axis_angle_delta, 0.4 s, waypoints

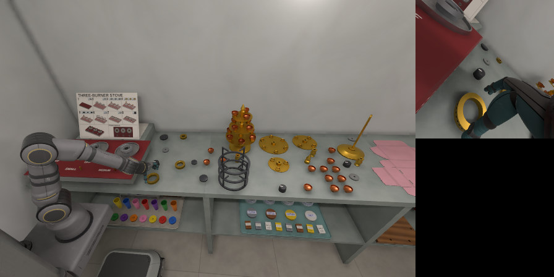R 359 -251 903, 3 0 -100, 97 -26 3, 81, tips 13 -10 103, 18 86 105, 4 90 105. Base. Camera -296 -656 1678, 78 9 -61, 9 -100 -4

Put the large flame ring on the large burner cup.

position: 0.1 0.1 -2.6; rotation: -0.81 0.35 0.47 0.1; thumb: 0.0 0.1 0.0; index: 0.0 0.3 -0.1; middle: 0.0 0.0 0.0
